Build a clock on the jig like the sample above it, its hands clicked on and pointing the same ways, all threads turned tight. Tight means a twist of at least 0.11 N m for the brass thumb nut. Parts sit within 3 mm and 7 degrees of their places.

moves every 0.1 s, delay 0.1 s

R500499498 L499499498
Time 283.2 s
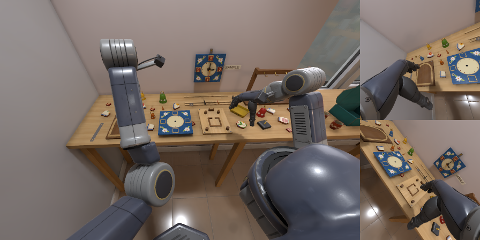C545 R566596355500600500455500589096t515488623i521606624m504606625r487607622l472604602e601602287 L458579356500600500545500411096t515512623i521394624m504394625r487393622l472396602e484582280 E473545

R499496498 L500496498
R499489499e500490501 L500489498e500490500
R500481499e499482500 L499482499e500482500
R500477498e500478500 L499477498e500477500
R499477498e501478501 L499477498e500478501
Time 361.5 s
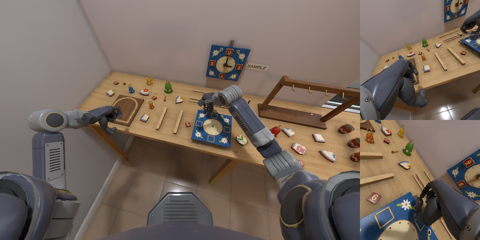C555 R539641364500600501473499596011t518529607i518564608m506544565r490541558l479541552e589616277 L434623332534594500484506401028t516483606i516424607m506457574r490460566l478460559e410621243 E500555

R516495455
R514499459
R510503469
R506509482
R502510492
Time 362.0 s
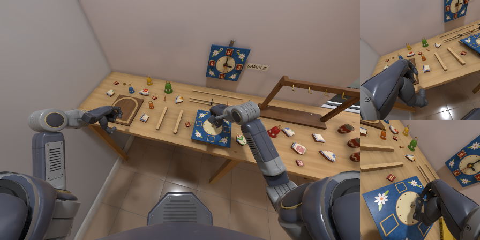C555 R545640346499600501473499596011t518529607i518564608m506544565r490541558l479541552e587623261 L434623332534594500484506401028t516483606i516424607m506457574r490460566l478460559e410621243 E500555

hold
hold
hold
hold
hold
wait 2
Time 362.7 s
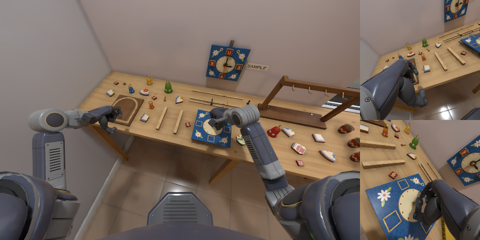C555 R546642345500600500473500596011t518529607i518564608m506544565r490541558l479541552e585625258 L434623332534594500484506401028t516483606i516424607m506457574r490460566l478460559e410621243 E500555

R500501499
R500503499e502499499
R500506499
R501507499
R500507499
R500506499
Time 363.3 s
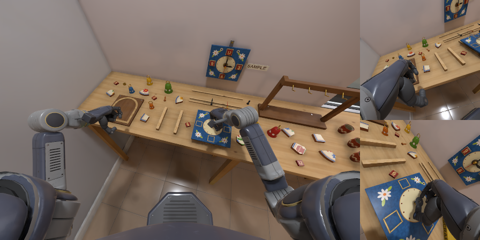C555 R546645345500600500473500596011t518529607i518564608m506544565r490541558l479541552e584625256 L434623332534594500484506401028t516483606i516424607m506457574r490460566l478460559e410621243 E500555

R501505499
R501503499
hold
R500500499
hold
hold
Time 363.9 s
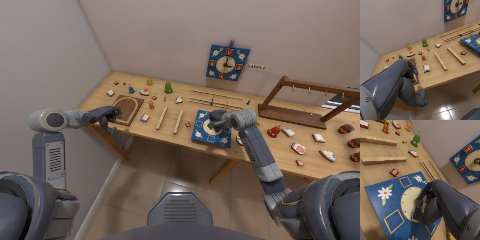C555 R546647345500600500473500596011t518529607i518564608m506544565r490541558l479541552e584626255 L434623332534594500484506401028t516483606i516424607m506457574r490460566l478460559e410621243 E500555

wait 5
R501500499
R501503499
R500506499
R500507499
R500506499
R500503499
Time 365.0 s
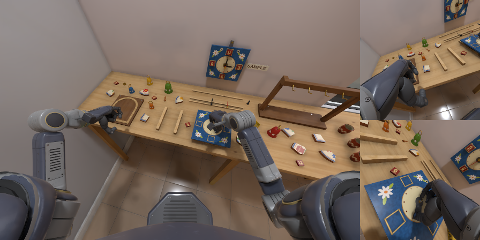C555 R546650345500600500473500596011t518529607i518564608m506544565r490541558l479541552e583627254 L434623332534594500484506401028t516483606i516424607m506457574r490460566l478460559e410621243 E500555

hold
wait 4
Rt500501499i501497499
Rt500499500i500499500
Rt500498500i500502500
Rt499497500i499503500
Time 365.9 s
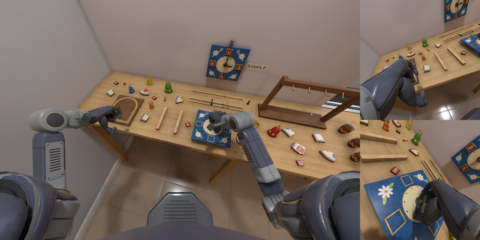C555 R546650345500600500473500596011t518528607i518564607m506544565r490541558l479541552e582627253 L434623332534594500484506401028t516483606i516424607m506457574r490460566l478460559e410621243 E500555

Rt499496500i499505500
Rt499495500i499506500m500500502r500500502l500500502
Rt499495501i499506501m500499505r500498503
Ri499505501m500499507r500499506l500498505
Rt500498500i499504501m500500506l500499504
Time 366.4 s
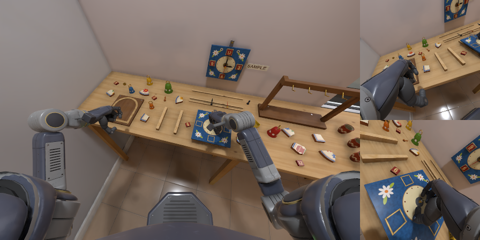C555 R546651345500600500473500596020t517522606i517570607m506544568r490540560l478541554e582627254 L434623332534594500484506401028t516483606i516424607m506457574r490460566l478460559e410621243 E500555

Rm500500504r500500504l500500503
Rl500500502
Rt500501500i500500501r500500502l501499502
R501499500t500504499i500497499m500500499r500500499l501500500 L498500501500497501500t501495500i501505500
R501498500i500496499m500500497r500500497l501500497 L493500505499493502500
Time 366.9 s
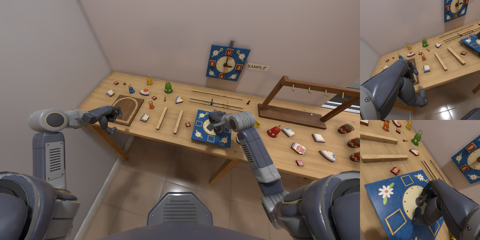C555 R546650345500600500473500596021t517521606i517572607m506543573r490540565l479539559e582627253 L434623332534594500485506401028t516483606i516424607m506457574r490460566l478460559e410621243 E500555

R500494499t500504499l501500497 L489500509498489504500i501505500
R500489499t500499501i500501501m500500502r500500502l500500502 L485501512497485505500t500498500i500505500
R505485497500500502500l500500502 L483500513497483506500t500498500
R514482492500501506500l500500502 L483500514497483506500i500502500
R524477488500503510500l500500501 L483500514497483506500t500498500
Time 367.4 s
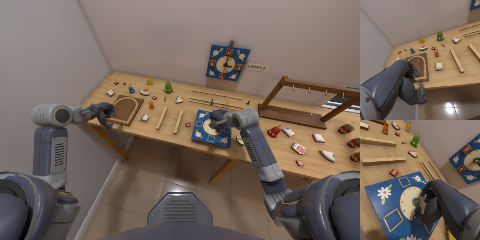C555 R547645344497600500473500596018t517524606i517570607m506543574r491540565l479539559e584626255 L426624339526597503510501400018t517477607i517432607m506457574r490460566l478460559e407620247 E500555

R531471484499503513500e509498487 L483501514497482506500t500499499i500503499m500500499r500500499
R534467483499503514500 L482501515497482507500t500498500i500500501m500499500r499500500
R534467483499504514500 L482501515497482507500t500498499i500503499r500500499
R530471485499503512500 L482501515497482506500t500499500i500499500m500500501r500500501e492489519
R524477488499502510500 L482501515498482506500i500499500e492488520
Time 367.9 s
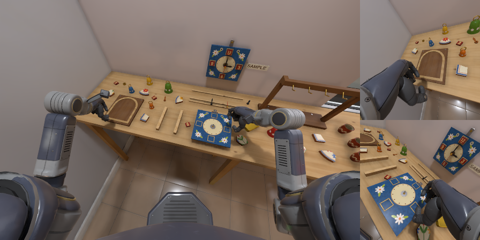C555 R564628336472596500481494598019t517523607i517571607m506543574r491540566l479539559e588625247 L414625348512599503546498411014t517474606i517433607m506456574r490460566l478460559e402614258 E500555

R516485492499501507500 L482501514497483506500
L483501514497484506500
R501499499 L485500513498486506500
L488500509498488504500
L493500505499492503500
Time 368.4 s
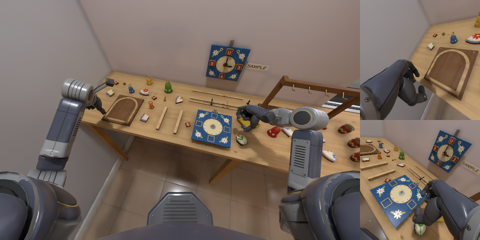C555 R568624334466594499482494598019t517523607i517571607m506543574r491540566l479539559e590623247 L405625356501600500569499428015t517474606i517432608m506457575r490460566l478460559e400609269 E500555

hold
L500499499
hold
L500500499
hold
hold
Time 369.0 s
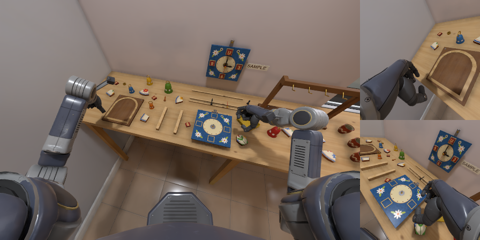C555 R568624334466594499482494598019t517523607i517571607m506543574r491540566l479539559e590623247 L404625356500600500571500430015t517474606i517432608m506457575r490460566l478460559e400608270 E500555

R500500499 L500500499
hold
R500500499
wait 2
B503502496
B512509485
B524518469
L498503503 B536526456
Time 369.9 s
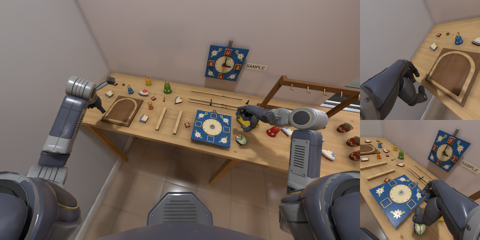C555 R568624335465594500482494598019t517523607i517571607m506543574r491540566l479539559e588624249 L404625357500600501571501430015t517474606i517432608m506457575r490460566l478460559e398609275 E500555

B543530448
B545531446
B541529449
B534524457
B523516470
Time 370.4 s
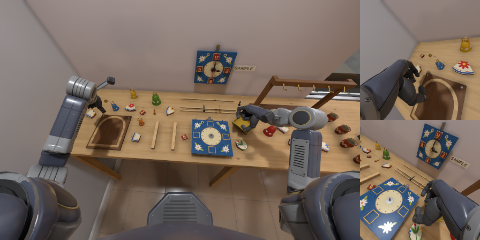C555 R568624333466594499482495598019t517523607i517571607m506543574r491540566l479539559e590623246 L405627356500600500571500430015t517474606i517432608m506457575r490460566l478460559e401608272 E500555

B511507486
hold
hold
hold
hold
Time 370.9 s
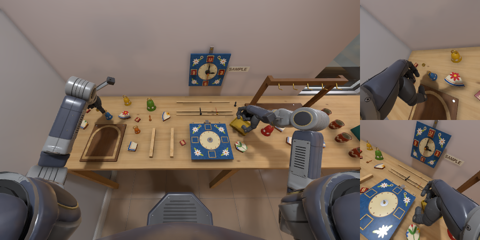C555 R568624333466594500482494598019t517523607i517571607m506543574r491540566l479539559e590624246 L404625356500600500571500430015t517474606i517432608m506457575r490460566l478460559e400609270 E500555

hold
hold
hold
hold
hold
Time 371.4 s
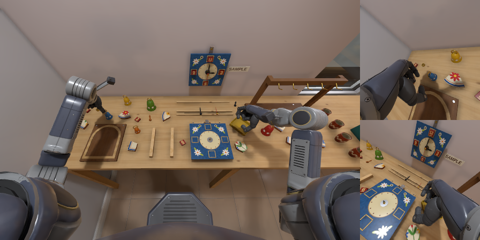C555 R568624334466594499482494598019t517523607i517571607m506543574r491540566l479539559e590623247 L404626356500600500571500430015t517474606i517432608m506457575r490460566l478460559e400608270 E500555

L492506505
L484513513
L477518519
L472521523
L469523525
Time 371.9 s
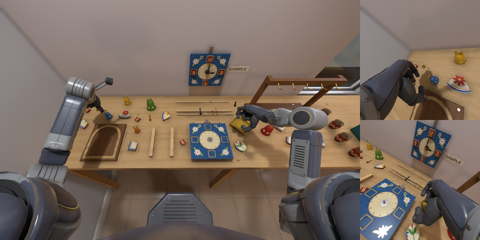C555 R568624334466594499482494598019t517523607i517571607m506543574r491540566l479539559e590623247 L397632363500600500571500430015t517474606i517432608m506457575r490460566l478460559e400607272 E500555

L468524525
L469525525e499489515
L470524525e499487518
L473523521
L479522517
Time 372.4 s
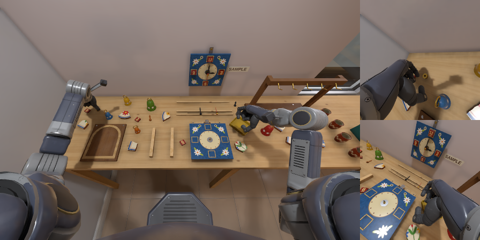C555 R568624334466594499482494598019t517523607i517571607m506543574r491540566l479539559e590624247 L381645376500600499571499430015t517474606i517432608m506457575r490460566l478460559e400603278 E500555

L487518510
L494514504
L498507501
L500502499
hold
